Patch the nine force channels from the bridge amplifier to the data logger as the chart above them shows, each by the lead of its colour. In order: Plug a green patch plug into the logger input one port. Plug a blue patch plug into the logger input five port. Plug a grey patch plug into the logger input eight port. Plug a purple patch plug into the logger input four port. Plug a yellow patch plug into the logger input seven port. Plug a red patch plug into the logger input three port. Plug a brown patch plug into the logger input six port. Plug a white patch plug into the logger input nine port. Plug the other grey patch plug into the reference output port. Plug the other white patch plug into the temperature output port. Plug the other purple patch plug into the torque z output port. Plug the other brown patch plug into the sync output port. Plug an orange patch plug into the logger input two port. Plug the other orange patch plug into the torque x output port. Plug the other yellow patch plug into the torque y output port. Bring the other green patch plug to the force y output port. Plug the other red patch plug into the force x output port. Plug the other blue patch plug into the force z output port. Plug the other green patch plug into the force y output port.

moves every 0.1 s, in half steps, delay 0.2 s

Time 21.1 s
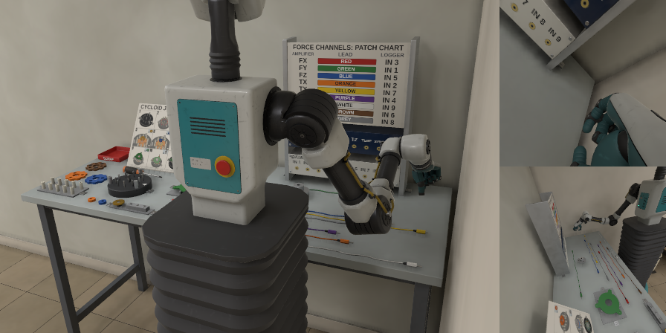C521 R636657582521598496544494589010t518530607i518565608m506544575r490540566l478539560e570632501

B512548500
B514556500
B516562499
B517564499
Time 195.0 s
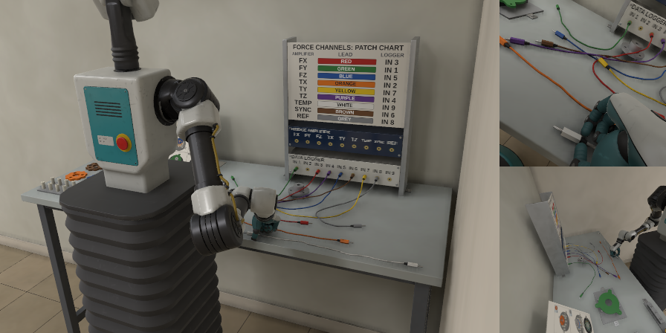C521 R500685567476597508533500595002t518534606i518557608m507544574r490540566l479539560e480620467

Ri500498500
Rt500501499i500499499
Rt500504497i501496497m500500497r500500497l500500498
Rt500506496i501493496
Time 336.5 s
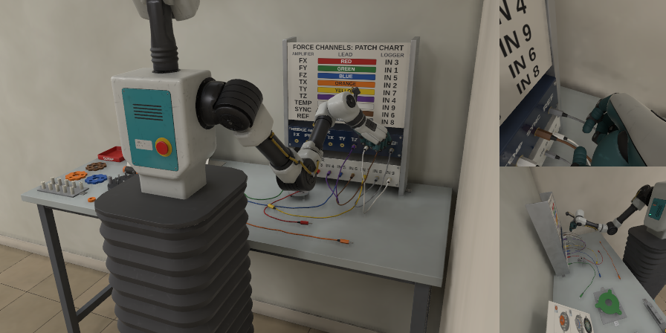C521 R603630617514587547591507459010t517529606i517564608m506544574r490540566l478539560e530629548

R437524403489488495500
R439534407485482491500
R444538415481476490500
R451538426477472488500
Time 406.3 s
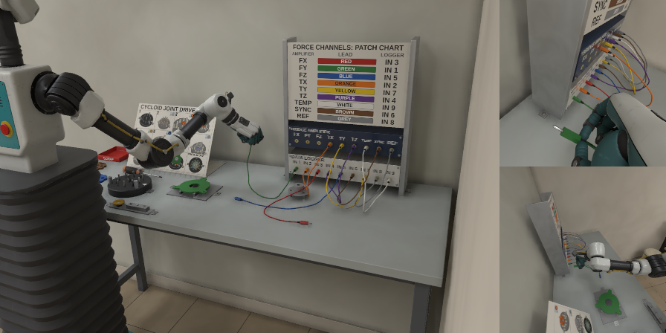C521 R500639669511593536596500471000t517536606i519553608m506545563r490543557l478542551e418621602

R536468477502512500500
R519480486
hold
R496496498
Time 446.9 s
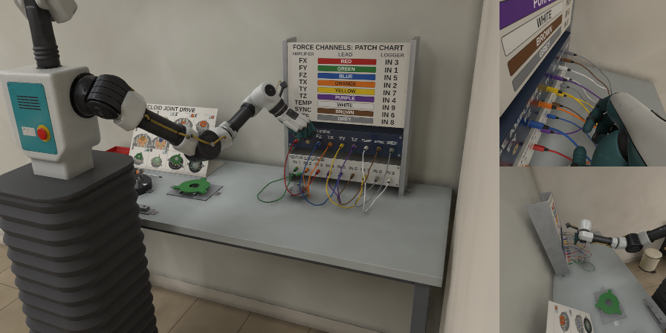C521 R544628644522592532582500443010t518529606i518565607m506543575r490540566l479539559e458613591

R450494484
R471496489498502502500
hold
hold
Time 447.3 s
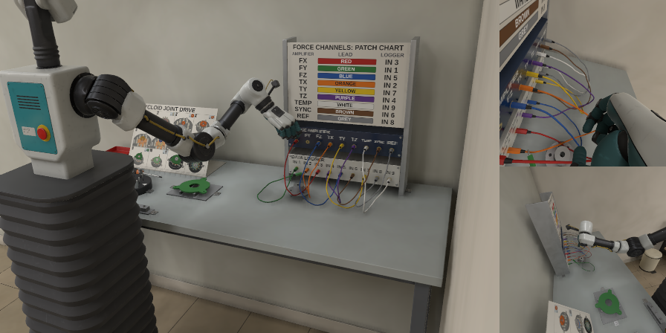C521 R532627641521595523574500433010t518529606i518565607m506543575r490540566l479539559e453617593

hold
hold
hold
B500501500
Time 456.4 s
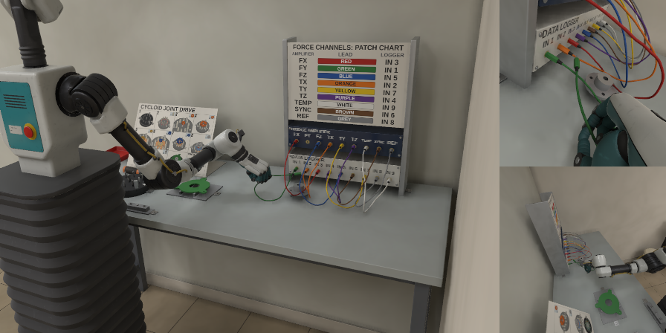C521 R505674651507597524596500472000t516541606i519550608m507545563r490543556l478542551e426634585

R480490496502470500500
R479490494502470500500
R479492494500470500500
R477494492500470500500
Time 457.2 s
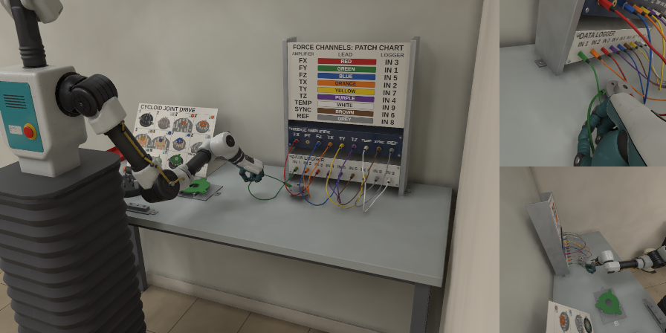C521 R497672649497597525599500512000t516541606i519550608m507545563r490543556l478542551e426638570

R474502478500470500500
R471506472500470502500
R473510466500470502500
R472514456500472502500
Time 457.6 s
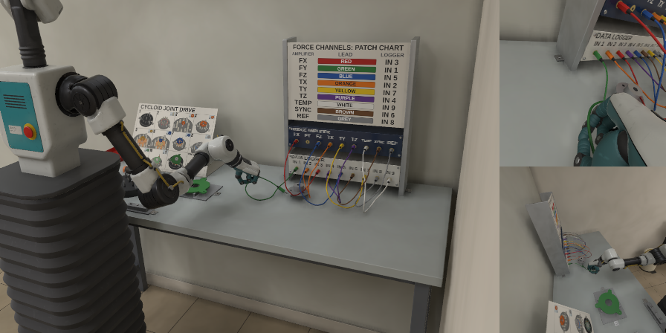C521 R492673645492597524595500532000t516541606i519550608m507545563r490543556l478542551e427638561

R473520442500474500500
R478524432502476500500
R487526425502482500500
R497526424500490500500
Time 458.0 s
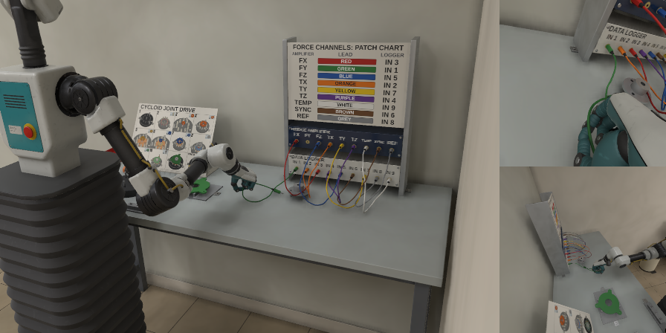C521 R487677636488597522587500549000t516541606i519550608m507545563r490543556l478542551e430635546

R503524427500494500500
R510520437
R512516451
R509510467
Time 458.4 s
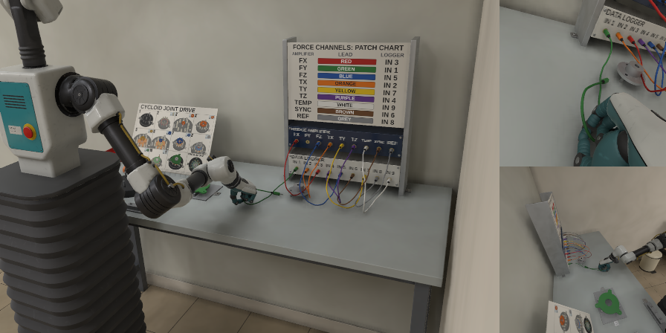C521 R487682621486597521583500555000t516541606i519550608m507545563r490543556l478542551e434626528

hold
R500498496
hold
hold
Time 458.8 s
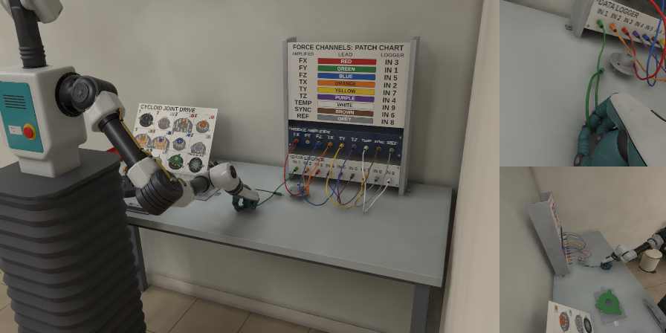C521 R489684615486597522583500555000t516541606i519550608m507545563r490543556l478542551e438620521

hold
hold
R500498502
R500500504
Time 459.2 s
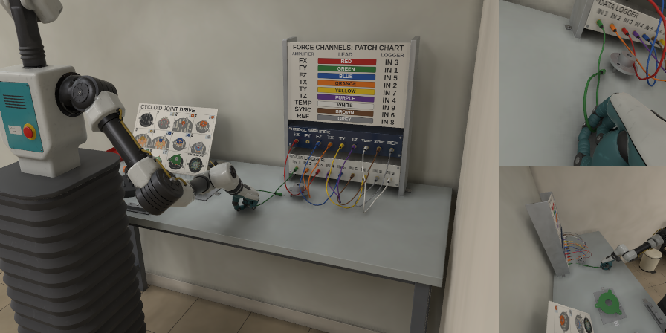C521 R489684615486597522583500555000t516541606i519550608m507545563r490543556l478542551e438620521

hold
R498500504
hold
hold
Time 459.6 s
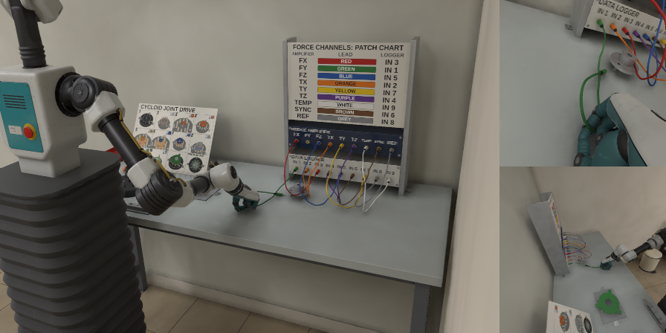C521 R489684615486597522583500555000t516541606i519550608m507545563r490543556l478542551e437621521

hold
R500494502t502507498i501494496r499500500
R500490502t500497505i499505505m500500502r500499502l500499501
R498488502t499479514i497525513m500498507r500498506l501499503
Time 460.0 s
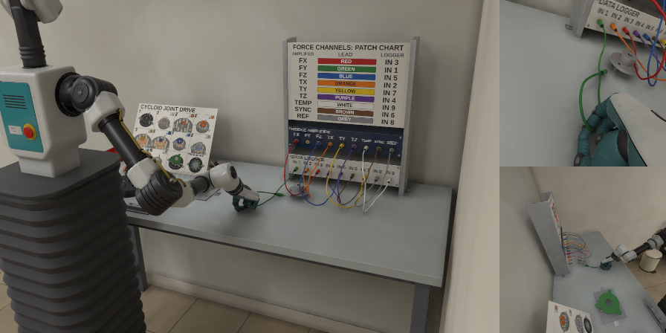C521 R489685615486597522583500555000t516541606i519550608m507545563r490543556l478542551e437621522

R498490502t497471514i494536513m499499507r500498509l501498507
R498494500t497470509i496534508m499500506
R498502496t498470504i496529502m500500505r500500504
R498504496t498473501i497520499m500500504r500500502l500500502
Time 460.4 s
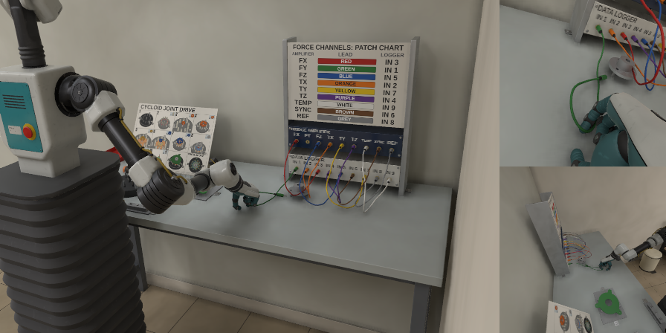C521 R489681616487597522583499555019t516525618i517573621m506543570r490540563l479540556e439619521

R498504496t498477500i499508500
Rt497484499i501495501
Rt499492499i501491501
R496502498t496499499i501490501
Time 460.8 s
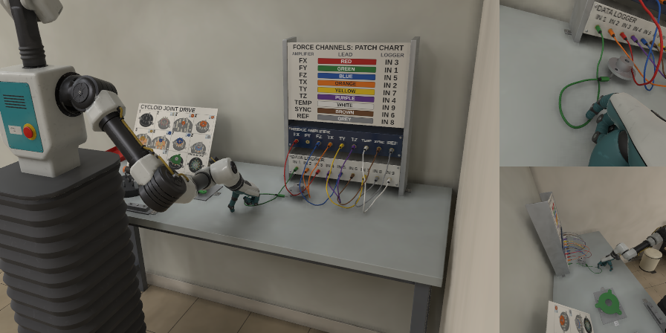C521 R489681616486597522583500555058t516498621i514597621m506543574r490540566l479539559e440618521

Rt497504499i501491500
Rt496508499
R500504504t497509499i500494500
R507504515498500502500t499510500
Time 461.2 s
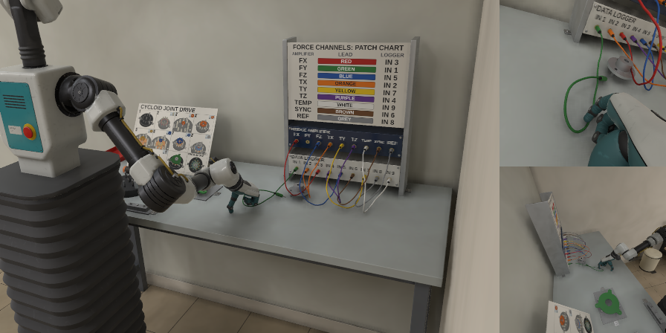C521 R489681616486597522583499555055t512496619i515588622m506543574r490540566l479539559e440618520

R512502525t501508500
R517494533t503505500i500501501
R517480529t501502501i500503501
R510458519t501501502i500504501
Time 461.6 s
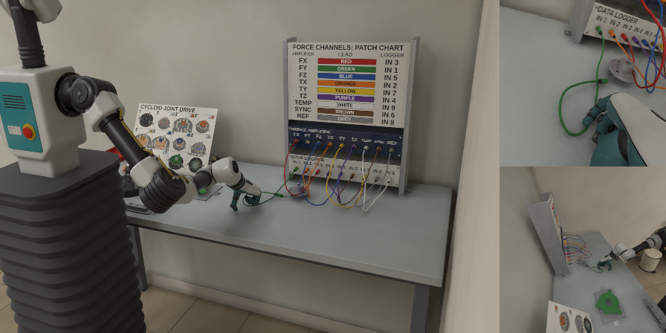C521 R491681619486597521583500555042t512506619i515583622m506543574r490540566l479539559e439621525

R503444508t502500502i500503500
R496446502t502499501
R496462500
R498478500
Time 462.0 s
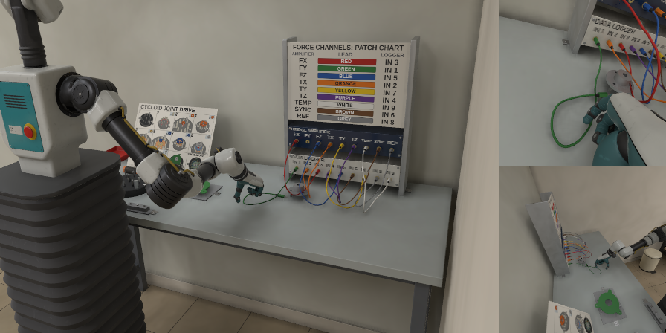C521 R493673622486597521583500555044t514507621i515587623m506543574r490540566l479539559e443618525

hold
hold
hold
R503482508498498500500t500504497i500493490
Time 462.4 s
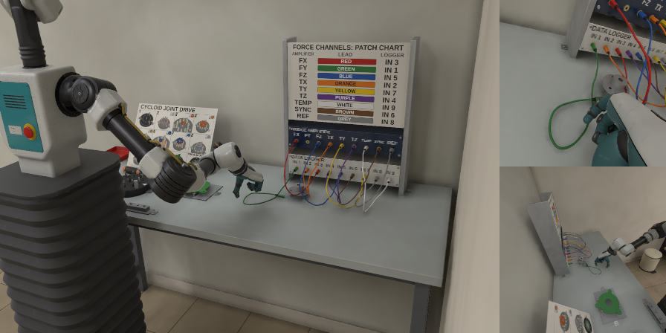C521 R493670621486597521583500555045t515506621i515588622m506543574r490540566l479539559e447613523

R507464513498494496500t501511488i501489485
R514444521495486492500t501512486i501490487
R516440525491478489500t501509489i501491494
R521444530489472485500t501508496i501491499
R521458532488470483500t502510499
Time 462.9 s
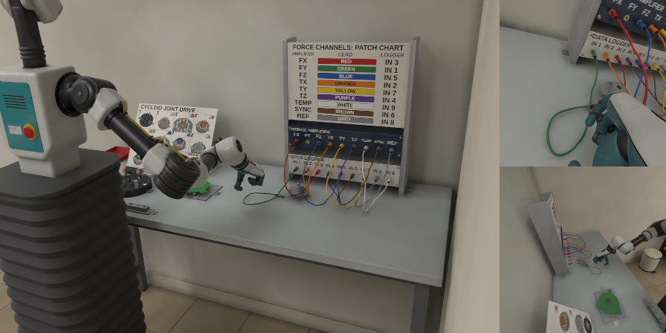C521 R495663624487598518580499560027t516517609i516575608m506543574r490540566l479539559e452608525

R521480530488470483500t500502499i500499499m500500499r500500499
R518500526489472485500t500499500i500496500m500500501r500501500
R518518526491472485500t500501500i500498500m500500501r500500501
R518526526491472485500t500500499i501495499m500500499r500500499l500500499
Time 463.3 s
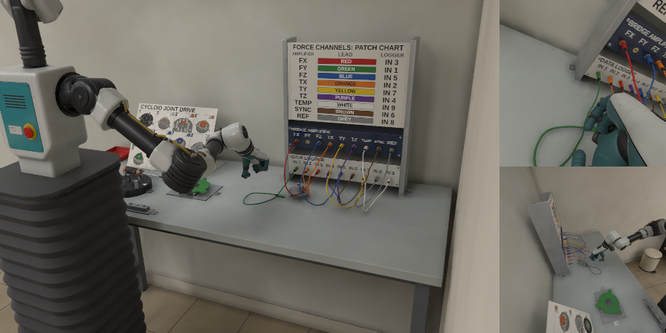C521 R500656629495600508566497575017t517525606i517569607m506543574r490540566l479539559e452613534

R518532526488470483500t500503500i500498500m500501500r500499500l500500501
R519534528488470483500t501504500
R521538530488470481500m500500501r500500501l500500501
R521538530488470481500t500501500i500498500
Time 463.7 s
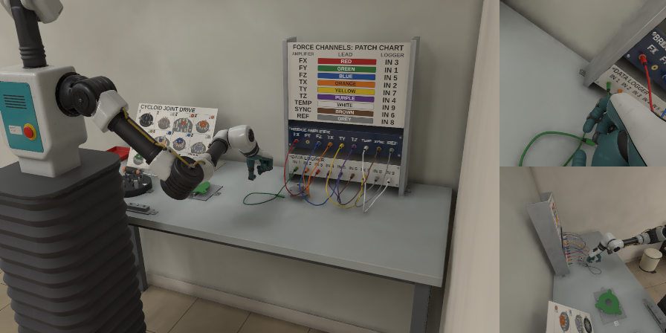C521 R504662634505600501550497587014t517526606i518565607m506544574r490540566l479539559e448622545

R519540528488470483500t500502499i501495498m500500498r500501498l500500498
R518538526491474487500t500500499i500499500m500500499r500500499l501500500
R514538519495484490500t500501500i500501500m500500501
R507536513497492494500t500500501r500500501
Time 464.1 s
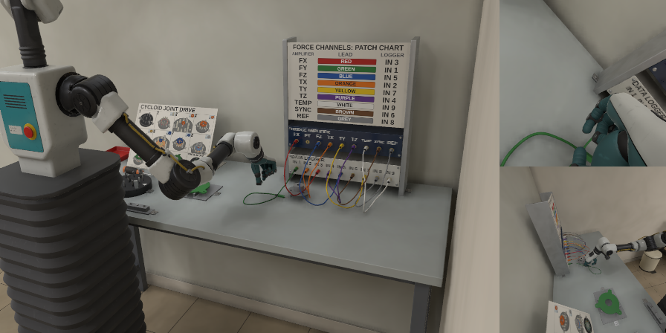C521 R508669639515599496533499594010t517529606i518563607m506544574r490540566l478539560e445626555

R500522504m500500501
hold
hold
hold
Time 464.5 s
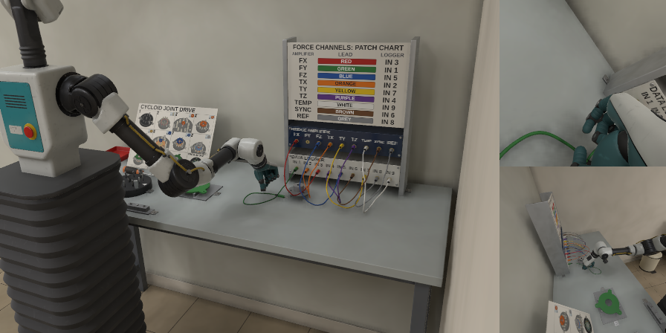C521 R511677642519598494526501597009t517529606i518564607m506543575r490540566l479539560e443628562

hold
hold
hold
R498496498
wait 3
R498510500500500498500
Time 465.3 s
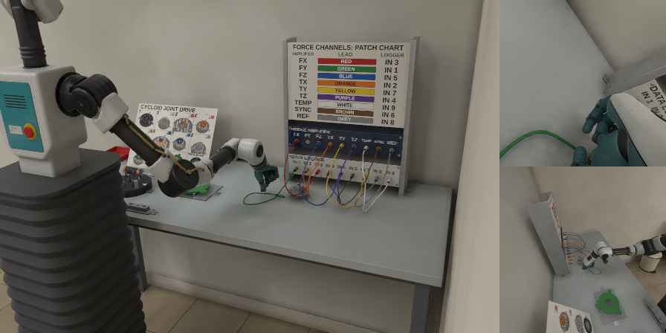C521 R511677641519598494526500597009t517529606i518564607m506543575r490540566l479539560e443628562

R498524498
R496530498
R498526498
R498520500
R498514500
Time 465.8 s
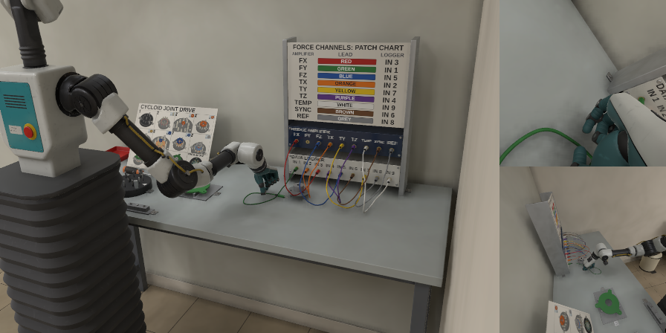C521 R511681641520598494526500597009t517529606i518564607m506543575r490540566l479539560e441629562

hold
hold
hold
R498498500t500505500i500496501
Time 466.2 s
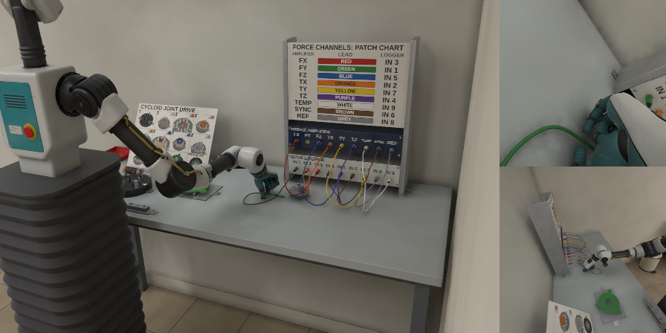C521 R511684641520598494526500597009t517529606i518564607m506543575r490540566l479539560e441630564

hold
Ri500496501
Rt500502500i500495500
Ri501495500
Rt500497500i500495500
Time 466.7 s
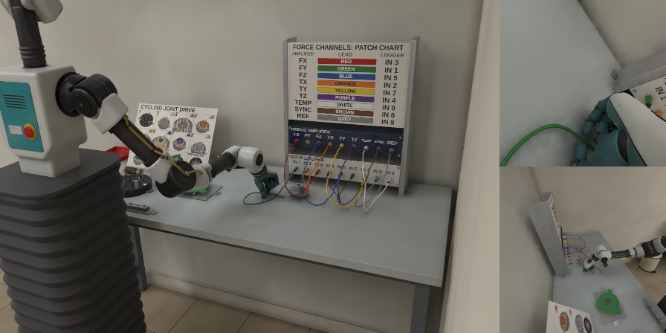C521 R511684642520598495526500597003t517534607i518560608m506543574r490540566l479539560e441630564

Ri500495501
hold
Ri500495500
Ri501495499
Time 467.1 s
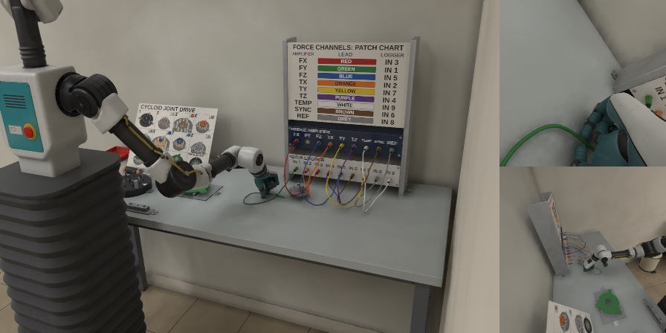C521 R511684642520598495526500597002t517532606i519554608m506543574r490540566l479539560e441630564

Ri500498500
Rt500503499i500499499m500500499l500500499
Rt501507498i501497498m500500497r500500497l500500498
Rt501509496i501494496m500500497l500500497
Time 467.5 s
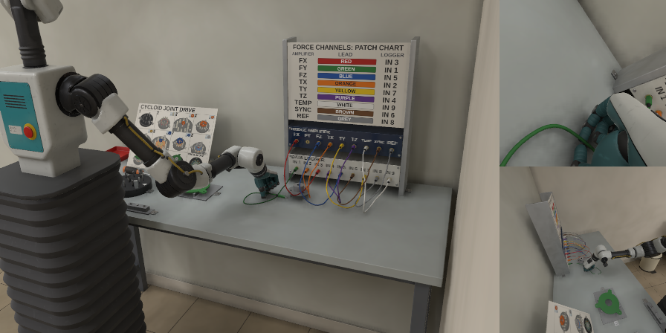C521 R511684642520598495526500597000t517532606i519550607m506543574r490540566l479539560e441630564

Rt501506497i501495497m500500497r500500497
Rt500503499i500497499m500500497r500500497l501500497
Rm500500497r500500497
Rm500500497r500500497l500500498
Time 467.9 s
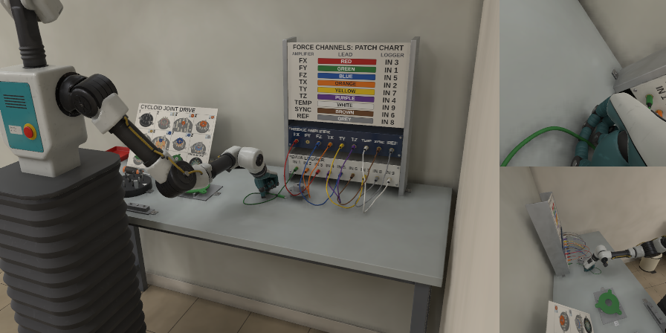C521 R511684641520598494526500597000t518536605i520549606m506543570r490540562l479539556e440630564

R498488500t500504499i501496499m500500497r500501497l500500498
R498478500m500500497l500501498
R498468502m500500497l500501498
R496464502m500501498r499501499
